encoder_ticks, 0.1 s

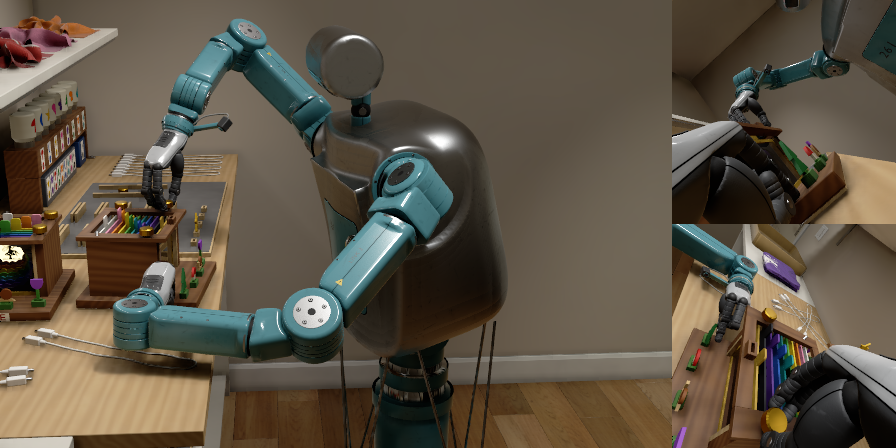R joints 160 42 -132 123 103 -39 33, 485 -127 154, 0 0 -100, 77 63 0, 18, tips 14 30 124, 24 63 125, 6 62 125. L joints 65 30 -50 69 140 -82 -87, 512 66 28, -24 -73 -63, 20 60 -77, 0, tips 21 -44 81, 17 -51 125, 6 -44 75. Torso joints 178. Base. Camera 705 1598 638, -30 -91 -30, -95 31 1
3868,2529,550,3449,3224,1601,2428,18,14,30,124,24,63,125,6,62,125,2793,2386,1478,2832,3641,1117,1058,0,21,-44,81,17,-51,125,6,-44,75,178,0,0,2048

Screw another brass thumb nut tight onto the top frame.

3870,2482,584,3489,3066,1489,2815,2,16,38,122,23,60,124,6,59,125,2792,2385,1477,2828,3638,1115,1055,0,21,-44,81,17,-51,124,6,-44,75,178,0,0,2048
